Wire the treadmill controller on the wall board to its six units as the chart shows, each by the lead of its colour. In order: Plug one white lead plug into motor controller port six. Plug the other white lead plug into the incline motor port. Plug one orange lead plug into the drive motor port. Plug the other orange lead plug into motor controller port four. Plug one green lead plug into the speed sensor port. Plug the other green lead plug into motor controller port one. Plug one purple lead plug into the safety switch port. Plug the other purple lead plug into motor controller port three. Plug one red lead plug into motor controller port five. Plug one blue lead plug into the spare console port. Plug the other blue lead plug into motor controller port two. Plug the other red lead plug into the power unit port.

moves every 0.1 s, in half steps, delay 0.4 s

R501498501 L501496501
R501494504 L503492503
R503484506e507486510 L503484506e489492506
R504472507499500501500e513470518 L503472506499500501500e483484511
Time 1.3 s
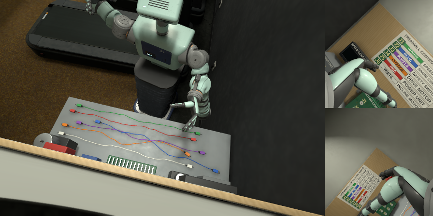C565 R457607401559487420420509440081t513490603i518589604m503590605e405648495 L532644305413488453453496588081t513510603i518411604m503411605e583718344

R504464507e516458524 L503462506e483474517
R504456507e516450521 L503456506e482466516
R503448506e514444517 L501446504e480456511
R501448501e509446511 L501448501e483456511
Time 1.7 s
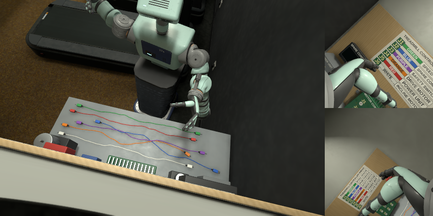C565 R457606401559487420420509440081t513490603i518589604m503590605e405646496 L532642305413488453453496588081t513510603i518411604m503411605e582717344

R500456500e506450508 L501456501e487462516
R500460500e504454510 L500460500e490466516
R501458501e503454506 L501458501e489464514
R501458501e500454503 L503458503e489464514
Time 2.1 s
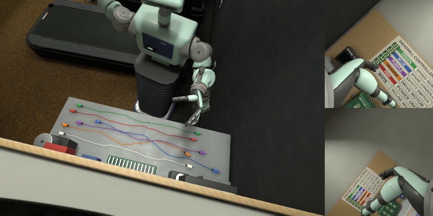C565 R457595403559486420420508440081t513490603i518589604m503590605e409636500 L533630306413487453453496588081t513510603i518411604m503411605e578709346

R501456501e500454503 L501458501e489462514
R501458501e501454504 L501460501e492464514
R501460501e501456504 L501460501e490464513
R501462501e501458504 L501462501e490466513
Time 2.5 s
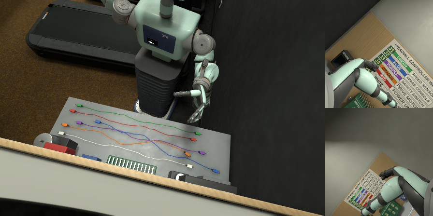C565 R457586402559487420420508440081t513490603i518589604m503590605e410625502 L533621306413487453453496588081t513510603i518411604m503411605e575700349

R501460501e499458501 L503462500e490464513
R501460501e499456501 L501460499e489462511
R501458501e500454500 L500456500e487460510
R501460501e500454503 L501458501e487462513
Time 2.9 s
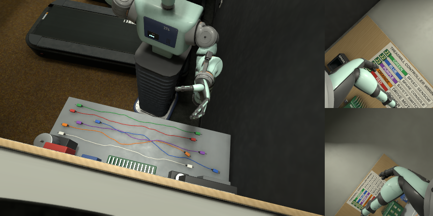C565 R457578402559487420420508440081t513490603i518589604m503590605e410614503 L533614306413487453453496588081t513510603i518411604m503411605e573692352

R501456501e501454501 L501458501e485462513
R503456500e501454501 L503458503e483462511
R501460499e501456501 L501460501e482464510
R501464501e503458506 L503466500e482466513
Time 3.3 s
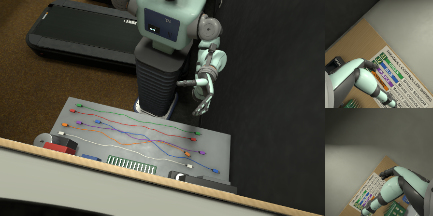C565 R457568402559487420420508440081t513490603i518589604m503590605e410605503 L532604305413487453453496588081t513510603i518411604m503411605e571683354

R501472501e507460513 L501474501e482474518
R501484501501500499500e507474510 L501484501e480484514
Re503492503 Le483494506
hold
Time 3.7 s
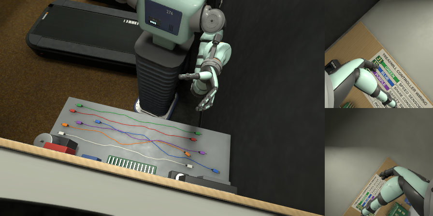C565 R457559401559487420420508440081t513490603i518589604m503590605e410595503 L532595305413487453453496588081t513510603i518411604m503411605e567675357

hold
hold
hold
R504496501 L503496503500500500500
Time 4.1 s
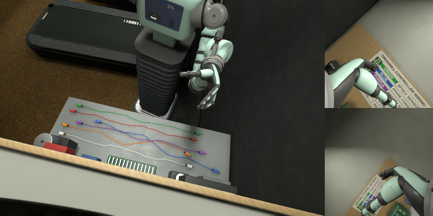C565 R457557401559487420420509440081t513490603i518589604m503590605e411589505 L532593305413487453453496588081t513510603i518411604m503411605e563671360

R508500497501494499500
R518510487507484490500e487500482
R528520477511472480500e479502468
R541526470515458470500e466508452
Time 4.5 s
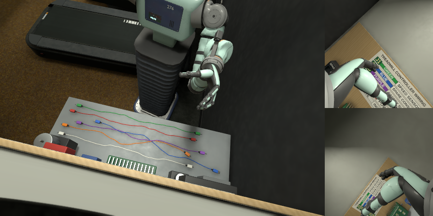C565 R456557401559487420420509440081t513490603i518589604m503590605e411589505 L532593305413487453453496588081t513510603i518411604m503411605e563671360

R549530467520448460500
R551528469521440448500e452530421
R544518473521434431500e450550411
R528506477521432414500e451572404
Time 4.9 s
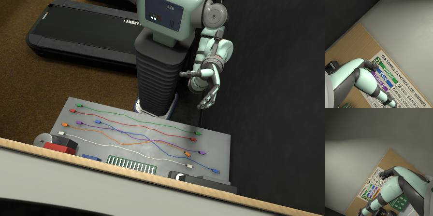C565 R461561397569484430433521429081t513490603i518589604m503590605e408589500 L532593305413488453453496588081t513510603i518411604m503411605e563671360

R503494475521436397500e456594403
R464488468521444383500e467620405
R421500452521454368500e484646411 L503496503500500500500
R378528433523468357500e502660429
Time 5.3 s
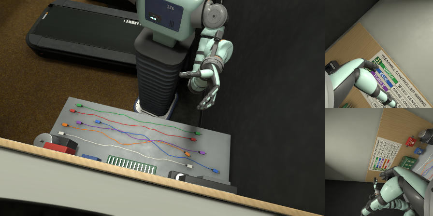C565 R471565392582462458480549415081t513490603i518589604m503590605e397596483 L532593305413488453453496588081t513510603i518411604m503411605e563671360

R344576419529484351500e528674446
R331634415535500351500
R341696422543512354500
R371748440550522361500e595664501
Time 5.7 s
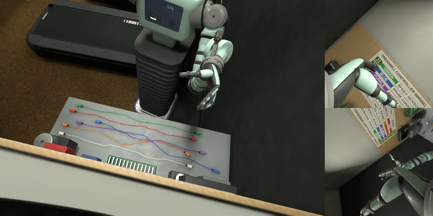C565 R461563385535409477560541431081t513490603i518589604m503590605e390622463 L532593305413488453453496588081t513510603i518411604m503411605e563671360

R416780468557526371500e610644514
R466786497560528382500e622624522
R510772524560526396500e626602526
R544740544560522411500e622580528
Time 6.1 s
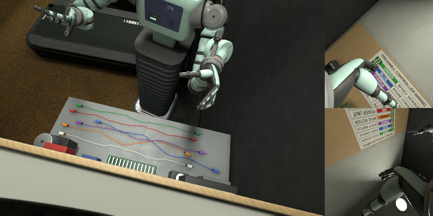C565 R418600364428447455566468432081t513490603i518589604m503590605e400660456 L532593305413488453453496588081t513510603i518411604m503411605e563671360

R567700555555516425500e613560525
R574658556548512438500e602542522
R570616552539508452500e584528515
R557578542530506465500e562516511 L500496503
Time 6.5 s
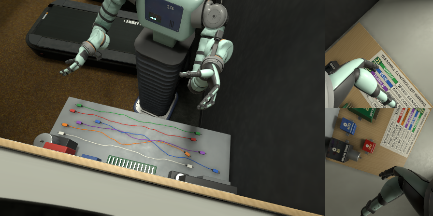C565 R412665365413537468519467408081t513490603i518589604m503590605e425688462 L532593305413488453453496588081t513510603i518411604m503411605e563671360

R537546528518504476500
R517518514508502489500
hold
hold
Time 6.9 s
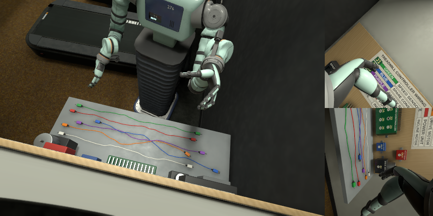C565 R428699378436577494503494400081t513490603i518589604m503590605e447698468 L533593305413488453453496588081t513510603i518411604m503411605e563671360

hold
hold
hold
hold
R501494501
